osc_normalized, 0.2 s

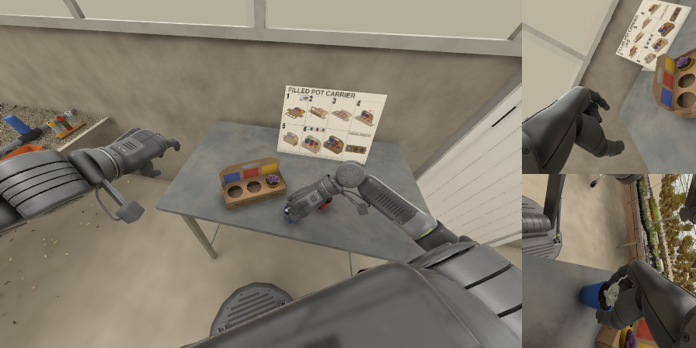R 312 -227 62, 42 17 -89, -38 92 0, 33, tips 15 16 124, 15 83 125, 6 44 64, -10 41 57, -21 40 52. L 444 101 285, 54 -6 -84, -53 75 -39, 42, tips 15 -8 125, 15 -85 125, 6 -44 74, -10 -40 66, -21 -39 60. Base. Head -19 49. Camera 69 -25 597, 62 -21 -76, -32 -95 0

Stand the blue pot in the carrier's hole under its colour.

[0.000, -0.002, 0.069, 0.000, 0.000, 0.000, 0.63, 0.000, 0.000, 0.000, 0.000, 0.000, 0.000, 0.000, 0.000, 0.000, 0.000, 0.000, 0.000, 0.000, 0.000, 0.000, 0.000, 0.000, 0.000, 0.000, 0.000, 0.000, 0.12, 0.000, 0.000, 0.000, 0.000, 0.000, 0.000, 0.000, 0.000, 0.000, 0.000, 0.000, 0.000, 0.000, 0.000, 0.000, 0.000, 0.000, 0.000, 0.000, 0.000]
